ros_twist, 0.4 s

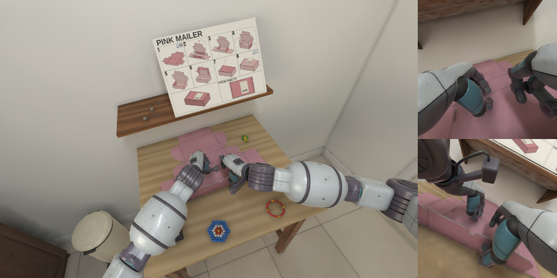R 741 -42 829, 24 14 -96, 97 4 25, 31, tips 24 23 134, 25 93 135, 9 54 93. L 836 22 801, 17 -37 -91, -98 -1 -18, 18, tips 25 -44 149, 30 -81 154, 6 -85 152. Base. Camera 293 122 1551, 68 -16 -71, -33 -94 -11

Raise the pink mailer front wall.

right_twist: {linear: {x: 0.095, y: 0.005, z: -0.044}, angular: {x: -0.01, y: 0.15, z: 0.00}}
right_gripper: {position: 0.028}
right_thumb: {thumb_x: 0.001, thumb_y: 0.003, thumb_z: -0.002}
right_index: {index_x: 0.000, index_y: 0.000, index_z: 0.000}
right_middle: {middle_x: 0.000, middle_y: 0.000, middle_z: 0.000}
left_twist: {linear: {x: 0.000, y: 0.000, z: 0.000}, angular: {x: 0.00, y: 0.00, z: 0.00}}
left_gripper: {position: 0.029}
left_thumb: {thumb_x: 0.000, thumb_y: 0.000, thumb_z: 0.000}
left_index: {index_x: 0.000, index_y: 0.000, index_z: 0.000}
left_middle: {middle_x: 0.000, middle_y: 0.000, middle_z: 0.000}
cmd_vel: {linear: {x: 0.000, y: 0.000}, angular: {z: 0.000}}
